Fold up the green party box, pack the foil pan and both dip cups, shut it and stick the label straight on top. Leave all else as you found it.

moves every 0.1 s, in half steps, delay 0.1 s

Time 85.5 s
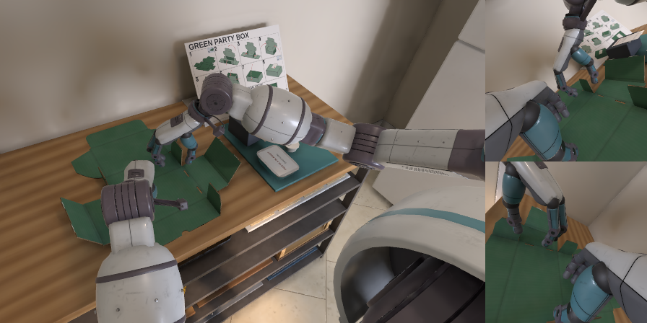C545 R466675418499600505402500482057t522520653i530596655m506596654e602645417 L454670381489596525529527408055t521480653i530404655m506404654e494673247

R480566492500468500500 L538494462519440506500
R481568491499470499500 L537508463515440511500e675552515
R488558492499478499500 L534516463510442515500e647532503
R494536497499490501500 L531516466511442518500e613514490
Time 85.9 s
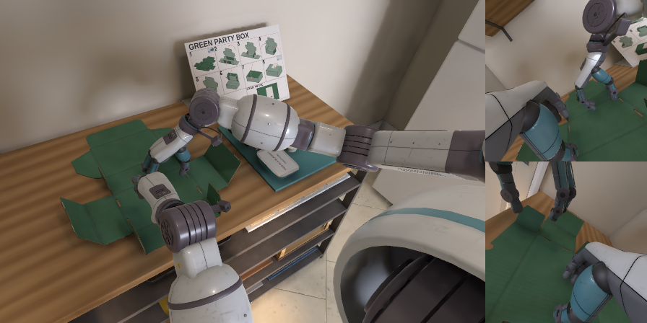C545 R462689416498600504409500458057t522520653i530596655m506596654e596645414 L461669372472591530563541434055t521480653i530404655m506404654e528686248

R499524499 L529520469512446517500e587504486
R500524497500500500500 L530526473510452515500e569502488
R501522499 L529534483506464514500e542498484
L525546496503480511500e515494475
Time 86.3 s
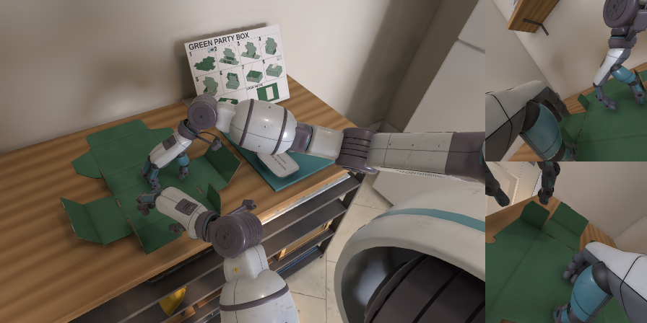C545 R461692415497600504410499456057t522519653i529596654m506596654e595646413 L466672366452585523577553464055t521480653i530404655m506404654e548687245

L521554504502488510500e496494472
L519558504502490510500e489494473
Rt500501501 L516548504503492508500e484496479
Rt500502501 L509532505e480496487
